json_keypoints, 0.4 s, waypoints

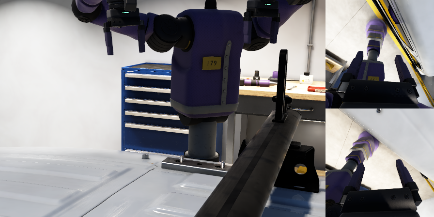R 246 -358 1233, 8 7 -99, -1 -100 -7, 68. L 326 -31 1261, 0 0 -100, 0 -100 0, 68. Camera 1215 -697 1295, -89 40 -20, 41 91 2
{"right": {"points": [237.3, -366.5, 1352.7, 247.0, -313.8, 1236.6, 245.9, -401.6, 1230.0]}, "left": {"points": [326.4, -31.5, 1381.2, 326.3, -75.2, 1261.1, 326.1, 12.8, 1261.3]}}

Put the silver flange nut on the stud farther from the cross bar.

{"right": {"points": [285.2, -385.2, 1265.5, 287.7, -334.8, 1148.1, 302.4, -421.4, 1144.2]}, "left": {"points": [327.2, -31.0, 1381.0, 327.2, -74.8, 1261.0, 327.0, 13.2, 1261.1]}}
